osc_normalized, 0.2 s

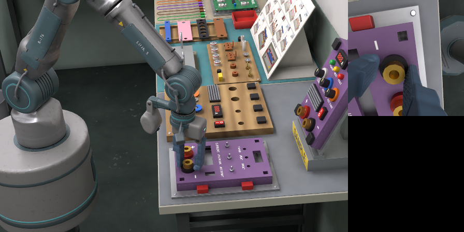R 375 -330 859, -6 6 -100, -73 68 8, 37. Base. Camera 1 -1546 1827, 24 81 -54, 94 -33 -7

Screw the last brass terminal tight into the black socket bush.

[-0.016, -0.039, -0.003, 0.001, -0.001, 0.656, 0.17, 0.000, 0.000, 0.000]
